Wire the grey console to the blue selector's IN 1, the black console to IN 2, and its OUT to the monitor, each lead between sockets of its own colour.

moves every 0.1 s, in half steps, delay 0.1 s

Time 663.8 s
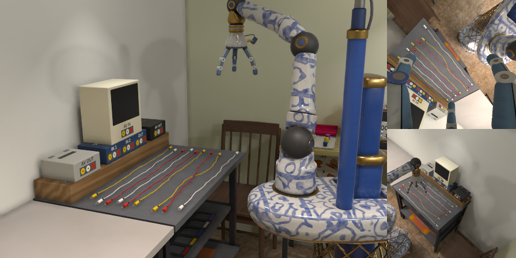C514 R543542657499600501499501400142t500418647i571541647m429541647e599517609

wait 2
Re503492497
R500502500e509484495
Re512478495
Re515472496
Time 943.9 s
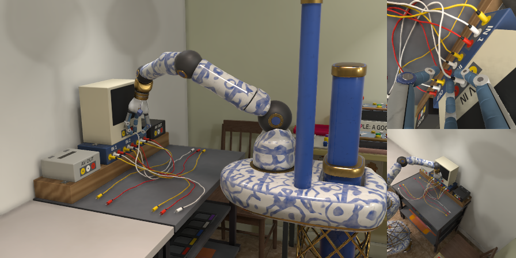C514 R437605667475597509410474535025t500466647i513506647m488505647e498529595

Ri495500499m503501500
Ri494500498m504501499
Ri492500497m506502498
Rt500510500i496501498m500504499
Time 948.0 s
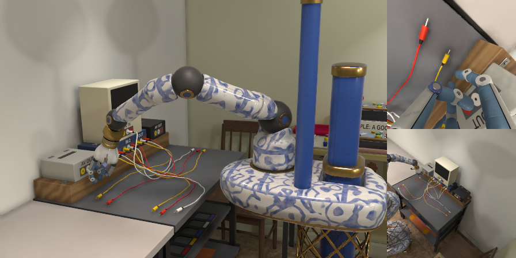C514 R413634597466593515415463536026t500529602i515509647m485509647e496539550

hold
hold
hold
R494514495e497514495
R490530490e491526494
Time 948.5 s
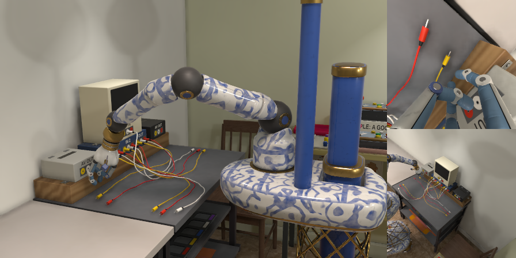C514 R413635596466593515415463536026t500529603i515509647m485509647e496540549

R492536488e491526497
R493536490e492524498
R497534495e491520501
R499528498e494514502
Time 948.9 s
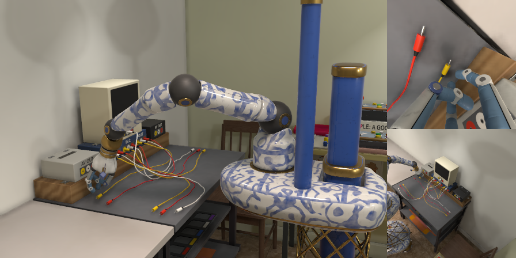C514 R411643594466593515414463536026t500528603i515509647m485509647e494546549

R508514497499506503500e502506492
R514504495499514503500
R516498491500522500500
R514500493500526500500
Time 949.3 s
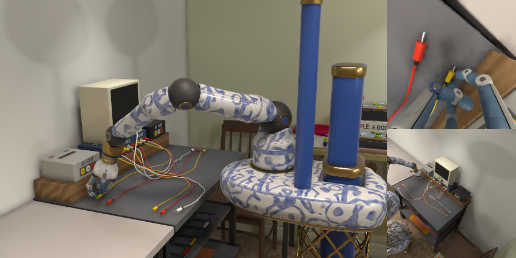C514 R413646593466593517418462543026t500529603i515509647m485509647e495547545

R513500494500526500500
R511500495500522500500m500500499
R505500497500512500500m501499499
Rm501499499
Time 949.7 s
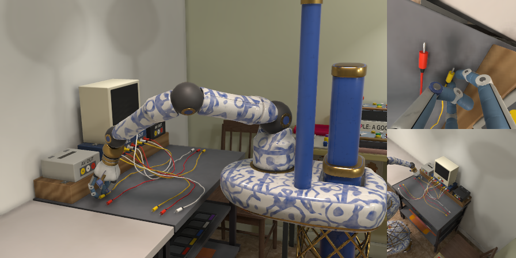C514 R416646592470593523427462556026t500528603i515509647m485509647e496550541

Rm500499499
Rm500499500
hold
R501494502m500500501
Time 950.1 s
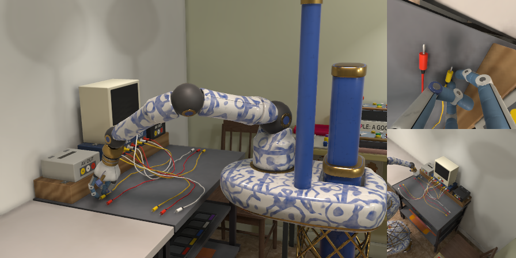C514 R416646592470593523427462557025t500529603i515509647m485508646e496550541

R501472502
R502454499499498498500
R503464501498486497500
R501482504495472493500
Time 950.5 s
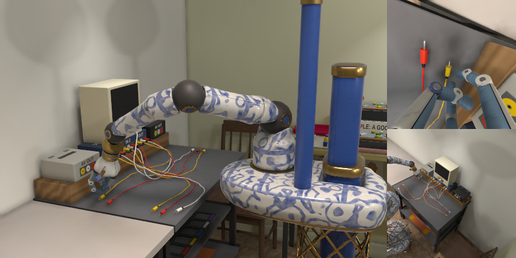C514 R416639592470593522425463555025t500528603i515509647m485508647e498544542

R499490506496466491500e491480533
R501492504496466491500e492486530
R501494502496466491500
R501494504496466491500
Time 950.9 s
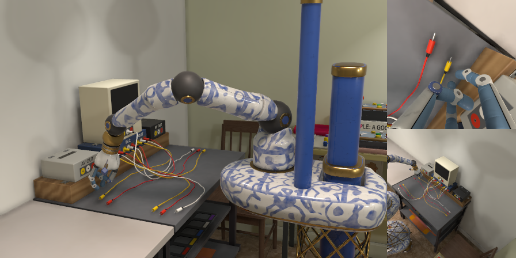C514 R416637593472595512412470535025t500528603i515509647m485508647e496540549

R501494504496464491500
R501494504498464489500
R499494503498466489500
R499494503500466490500
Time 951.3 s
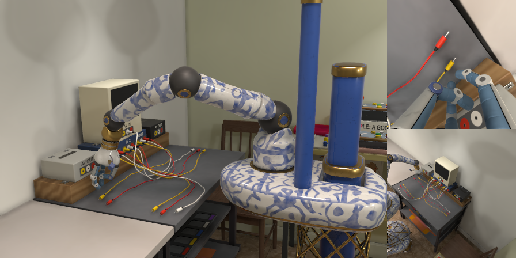C514 R416636593477597503403477510025t500529603i515509647m485508647e494539557

R501494502500464490500
R503494501500464490500
R503496501500466490500e493510515
R504496502500466490500
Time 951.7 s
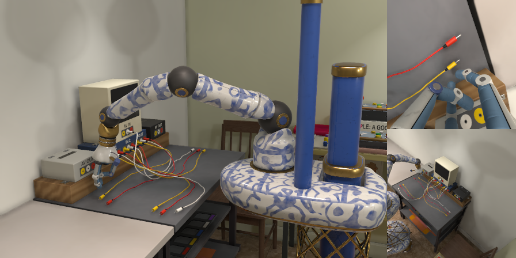C514 R417635593485599498403484483025t500528603i515509647m485508647e492540561

R504494499502466489500
R504494499503466491500
R501494497503466491500
R499494498504466492500
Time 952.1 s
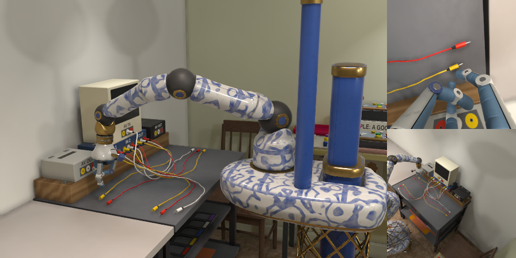C514 R418634593493600497410492458025t500529603i515509647m485508647e491542564

R500496500506464491500
R502496499506466491500
R501496497506466491500
R498494497507466493500
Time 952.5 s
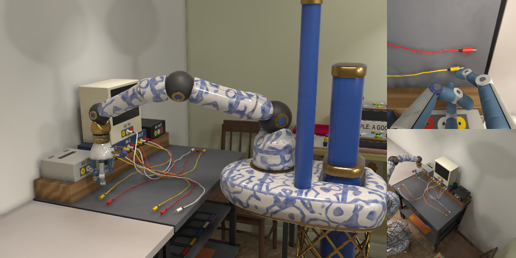C514 R418633593500600500424500435025t500528603i515509647m485508647e490544565

R497496495507466493500e497516492
R498498494507464493500
R497500495508464494500
R495500496508466494500
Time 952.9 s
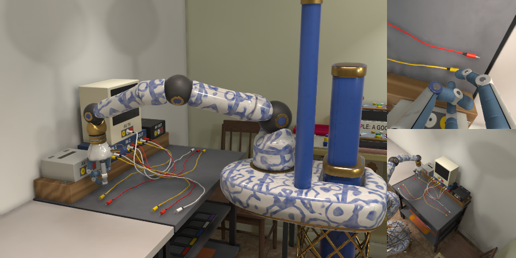C514 R418632592504600506444508417025t500529603i515509647m485508647e489547564

R492502496508468497500
R490502500508472497500
R490500500506476498500
R491500501506480498500
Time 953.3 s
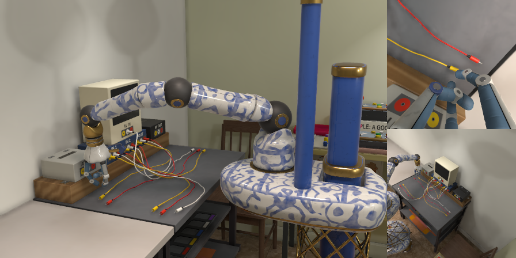C514 R416632592505599513465514407025t500528603i515509647m485508647e489549564

R493500500504484499500
R494500499503488498500
R497500499502494499500
hold
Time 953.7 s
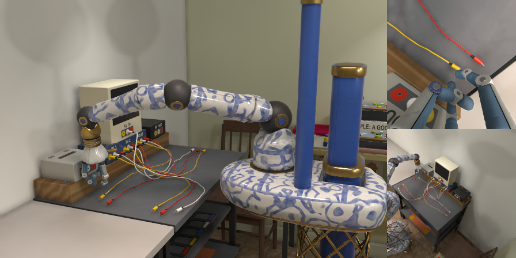C514 R414632592505598517476517404025t500528603i515509647m485508647e488550563

hold
hold
hold
Rt500495513
Rt500487523
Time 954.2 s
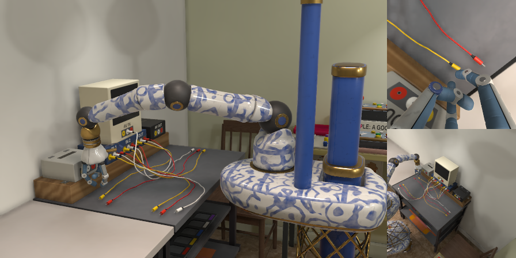C514 R414633592504598517476517404025t500528605i515509647m485508647e488550563

Rt500486522
Rt500486517
Rt500488509
Rt500489507
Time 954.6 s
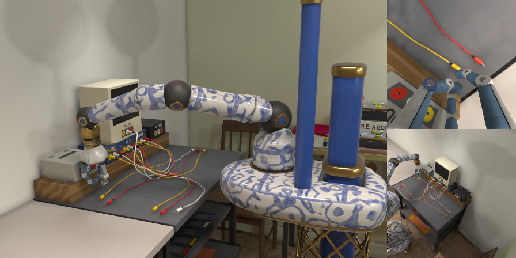C514 R414633592504598517476517404014t500511630i515509647m485508647e488550563

Rt500488506
Rt500489505
Rt500491502
Rt500491502
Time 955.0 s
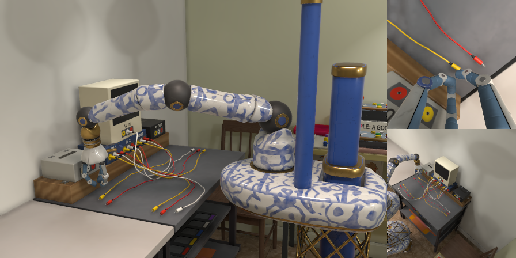C514 R414633592504598517476517404008t500498636i515509647m485508647e488550563

Rt500491502
Rt500491501
Rt500481508i495497500m504498500
Rt500477509
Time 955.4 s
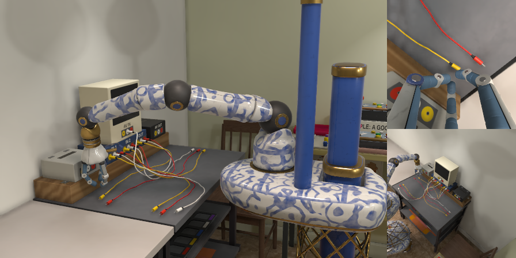C514 R414633592504598517476517404015t500486639i514508647m486508647e488550563

Rt500480508m504498500
hold
hold
Rt500499500
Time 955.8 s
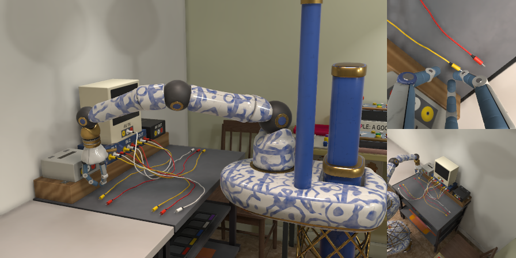C514 R414633592504598517476517404022t500466647i510506647m490506647e488550563

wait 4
R504512509500496500500
R510526518500492500500
R512534521500492500500
R511536519500494500500
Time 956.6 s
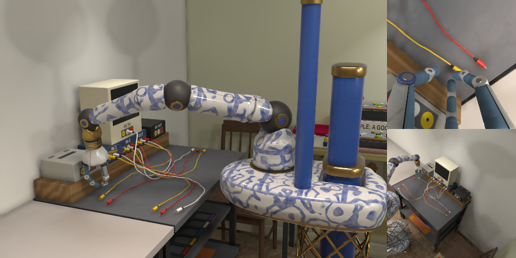C514 R415636594504598517480517404022t500466647i510506647m490506647e488550564

R507534514500496500500
R505528507
R501524502e498516494
R500518500
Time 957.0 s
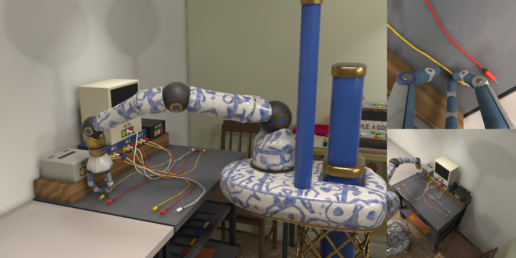C514 R417644597503598517482517403022t500466647i510506647m490506647e487553564

R500510500
hold
Ri501501500
Ri501502500
